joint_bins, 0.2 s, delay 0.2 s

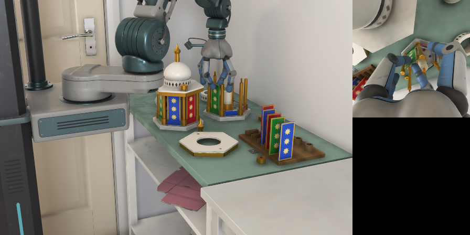R joints 31 -64 28 103 0 48 17, 531 132 883, 0 0 -100, 96 29 0, 8, tips 0 -14 158, 64 0 158, 0 13 157, -64 0 157. Torso joints 583. Base. Camera -173 -1286 1304, 34 88 -33, 93 -37 -1

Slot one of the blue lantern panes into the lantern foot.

128 128 127 128 128 129 128 12 128 128 128 128 128 128 128 128 128 128 128 128 128 128 128 128
